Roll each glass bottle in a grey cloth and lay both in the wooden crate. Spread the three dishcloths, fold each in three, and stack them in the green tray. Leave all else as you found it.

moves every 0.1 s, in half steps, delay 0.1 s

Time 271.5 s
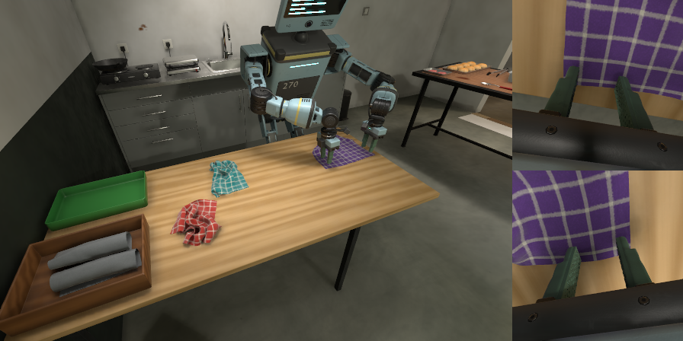C536 R582668495505600503536501407042e506600517 L638668516494600499465499593042e672610588

hold
R500514500500500502500 L500512502
R500524500 L500522502
R500518502 L500518502
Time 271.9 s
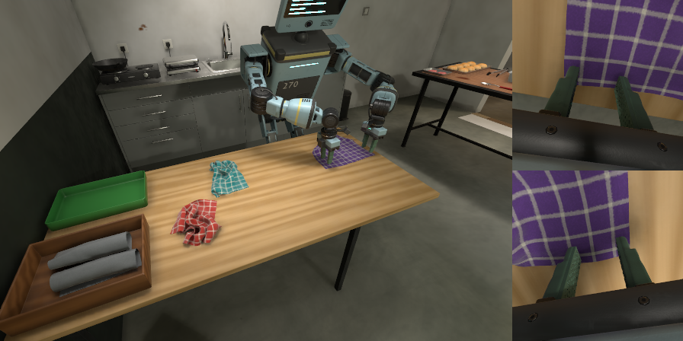C536 R582668495505600502536500407042e507600517 L638668516495600498464500593042e672610588

R500504500 L498506500
hold
L500500500
R500502500
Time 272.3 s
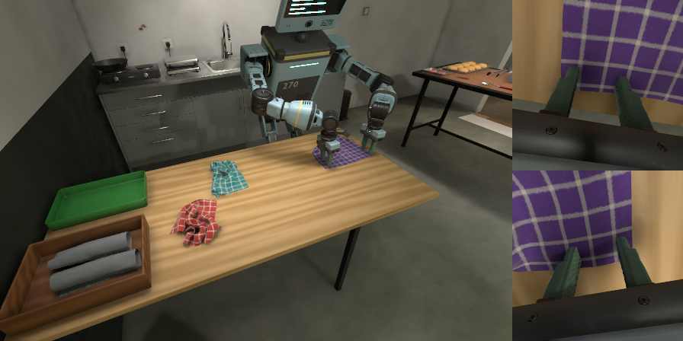C536 R582671495504600502536500407042e507601518 L638671516495600498465500593042e671611588

R500504500 L500504500
R500508500 L500506500
R500508500 L500508500
R500508500 L500508500
